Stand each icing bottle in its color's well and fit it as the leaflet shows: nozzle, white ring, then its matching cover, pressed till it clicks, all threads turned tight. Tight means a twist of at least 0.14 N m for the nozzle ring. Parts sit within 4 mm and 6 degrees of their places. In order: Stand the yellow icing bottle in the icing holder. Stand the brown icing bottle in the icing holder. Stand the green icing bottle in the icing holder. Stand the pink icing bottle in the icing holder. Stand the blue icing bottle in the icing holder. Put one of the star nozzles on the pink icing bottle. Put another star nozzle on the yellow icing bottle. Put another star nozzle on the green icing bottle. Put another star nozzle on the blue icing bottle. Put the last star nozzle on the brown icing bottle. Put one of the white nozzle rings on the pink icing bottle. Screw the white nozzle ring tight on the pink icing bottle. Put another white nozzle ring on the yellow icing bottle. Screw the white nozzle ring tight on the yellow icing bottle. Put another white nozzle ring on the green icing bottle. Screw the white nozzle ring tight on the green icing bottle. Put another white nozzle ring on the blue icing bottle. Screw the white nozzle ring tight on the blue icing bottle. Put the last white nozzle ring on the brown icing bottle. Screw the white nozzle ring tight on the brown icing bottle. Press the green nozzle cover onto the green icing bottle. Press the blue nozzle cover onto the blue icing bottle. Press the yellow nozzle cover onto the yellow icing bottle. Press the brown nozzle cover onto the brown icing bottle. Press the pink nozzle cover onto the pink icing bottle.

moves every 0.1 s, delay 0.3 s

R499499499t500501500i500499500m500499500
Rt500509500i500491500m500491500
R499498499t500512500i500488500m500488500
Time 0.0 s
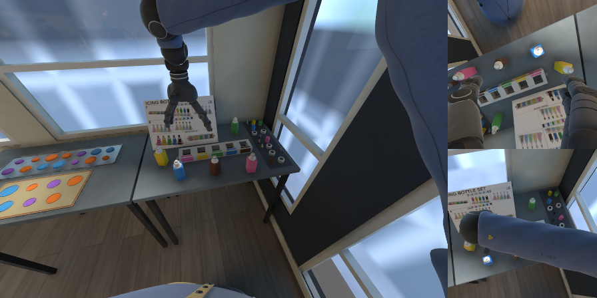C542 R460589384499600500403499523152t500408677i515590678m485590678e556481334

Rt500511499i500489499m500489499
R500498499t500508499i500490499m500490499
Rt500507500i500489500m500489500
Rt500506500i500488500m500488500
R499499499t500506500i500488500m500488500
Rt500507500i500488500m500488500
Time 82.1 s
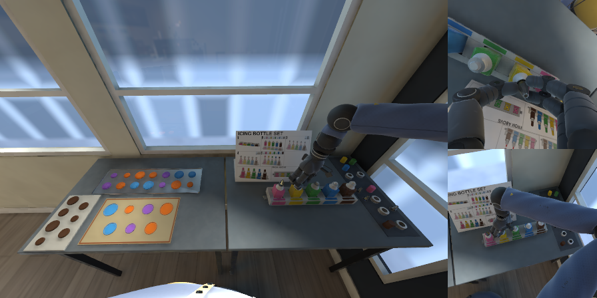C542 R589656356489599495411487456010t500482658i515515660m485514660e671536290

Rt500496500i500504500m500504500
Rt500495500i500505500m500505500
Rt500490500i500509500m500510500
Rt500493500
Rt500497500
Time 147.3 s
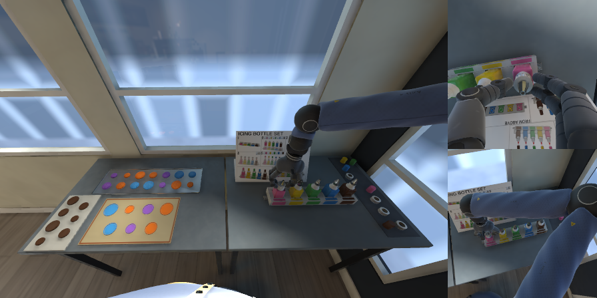C542 R567656356500600500401500512037t500470676i515529678m485529678e653526310

R499499500499453500500
R499498500499453500500e498494500
R499498500500453500500
R498498500500466500500e500494499
R498499499500485500500
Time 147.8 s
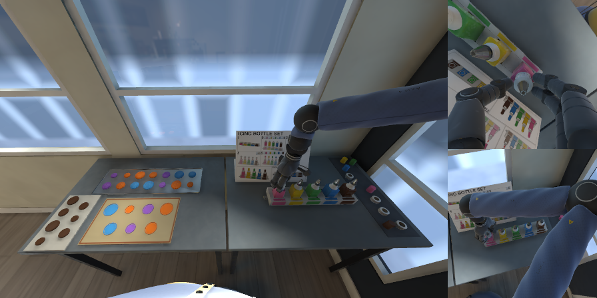C542 R567656356500600500429500429037t500469676i515529678m485530678e651522311

hold
hold
hold
R499499499t500504500i500496500m500495500
hold
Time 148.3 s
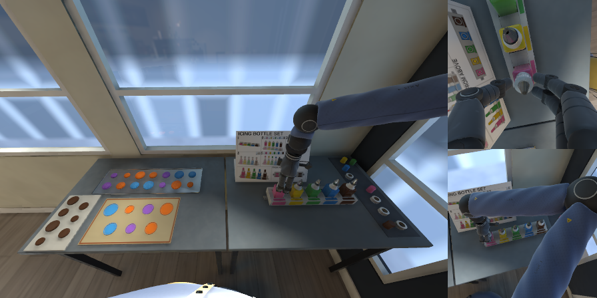C542 R567656356500600500471500404037t500469676i515529678m485530678e649519311

hold
Rt500504500i500496500m500495500
Ri500496500m500501500
R499498500500503500500t500499500m500501500
R499499500500520500500t500512495i500491497m500489496
R499499499500539500500t500522491i500484494m500481494e506509498
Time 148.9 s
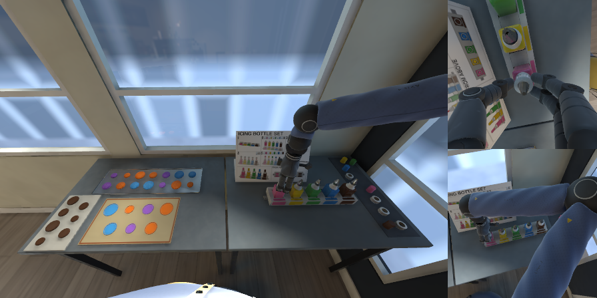C542 R567656356500600500471500404029t500474676i515525678m485525678e649519311

R500499498501547500500t500524490i500483493m500480493
R500498498501548499500t500527488i500480492m500478492e506509497
R499498498500548499500t500529486i500478491m500475490
R499498499500547500500t500532484i500475490m500472489e506508497
R499498499500546500500t500534483i500474489m500471488
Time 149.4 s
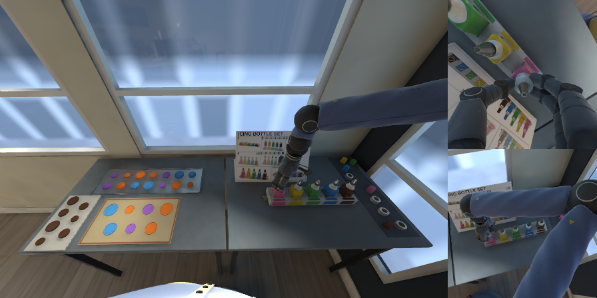C542 R567656356500600500418500443024t500476675i515522677m485524677e651522310

R498498498500546499500t500533483e505509499
R498499498500546499500e504507499
R498499498501546499500
R498498498501546499500t500531485i500476490m500472489e505508498
R499498499500533500500t500526488i500480492m500476491
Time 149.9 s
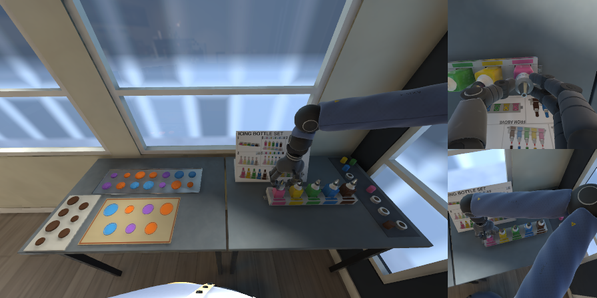C542 R567656355500600499404500528023t500477675i515522677m485524677e653526310

R500498500500514500500t500529486i500478491m500474490
Rt500532484i500477490m500470488
Rt500533483m500470487
Rt500530485i500479491m500472489
Rt500514495i500490497m500487496
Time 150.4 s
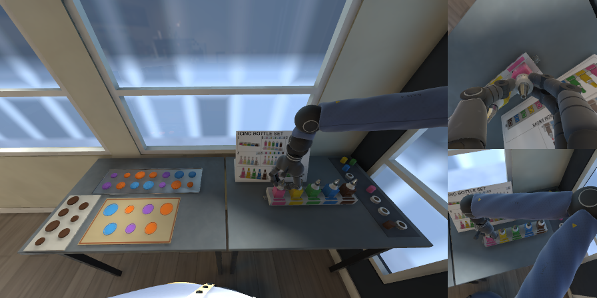C542 R567656355500600500427500568022t500477675i515520676m485524678e654529310

Rt500499500i500501500m500500501
Rt500498500i500502500m500502500
Rt500498500i500503500m500503500
R499499499t500498500
hold
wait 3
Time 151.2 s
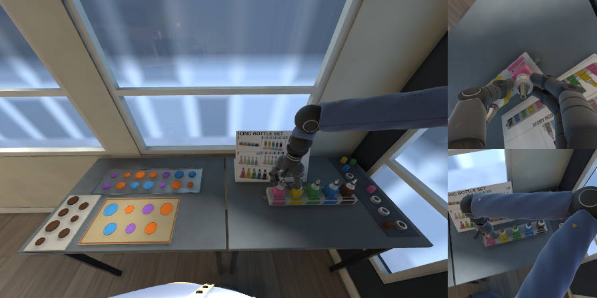C542 R567656355500600500427500568030t500473675i515524677m485528678e654529310

R499487500t500497500i500505500m500502500
R499475500t500496501i500507500e501484493
R499463499500498500500m500502500
R503457497500495500500t500498501i500503501
R520464493499489500500m500501500
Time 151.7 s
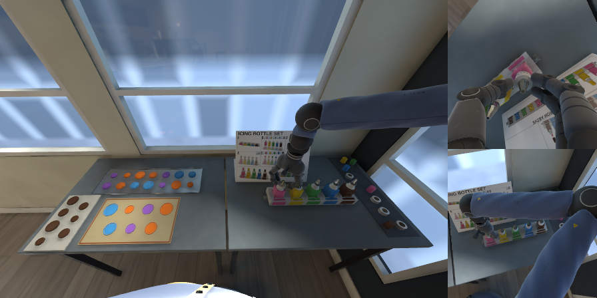C542 R567652355500600500427500569034t500471675i515527677m485529678e654528309

R537476489499484500500t500499500e524486462
R547488487500481500500t500499500e523481457
R549497486500480499500e524489458
R549502486499480499500e527503459
R549505486499481499500e527511459
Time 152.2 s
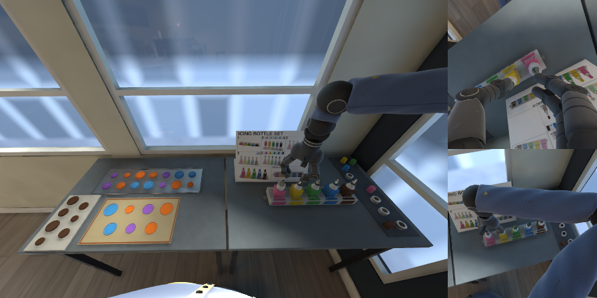C542 R579635352499600500415499553040t500468676i515531678m485531678e661516296

R549507486500481499500e525513459
R548509486500480499500e525516459
R548510486500480499500e522519461
R548510486500481499500e521523461
R548511485500481499500e519523461
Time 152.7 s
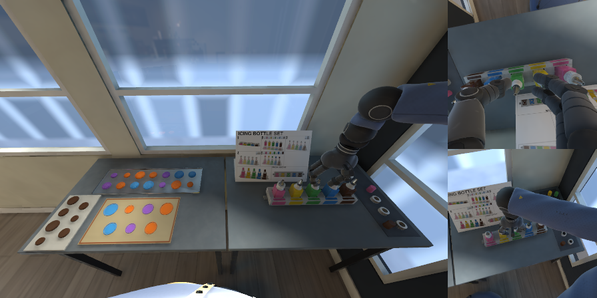C542 R609639344499600500401499514040t500468676i515531678m485531678e677518268

R547512486500480499500e516520463
R547512486500480499500e513518465
R547513486500480499500e511518466
R547513486500480499500e510519467
R547514487500481499500e508519471
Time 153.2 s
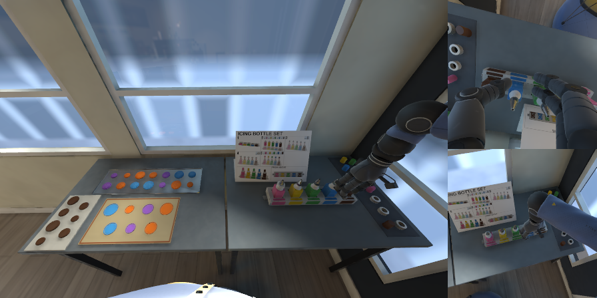C542 R633646337499600500402499480040t500468676i515531678m485531678e685528251

R547514487500481499500e507517472
R547515486500480499500e505516475
R546515486500480499500
R546516487500480499500
R546516487500480499500e504522479
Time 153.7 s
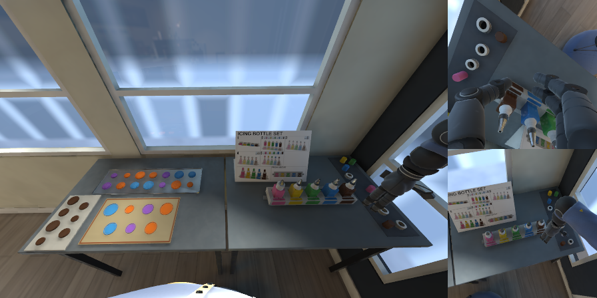C542 R660654330499600500416499445040t500468676i515531678m485531678e690537233

R545517487500481499500e503522482
R544517487500482499500
R540516489501483499500
R531513491501486499500
R521510494500489499500e501511498
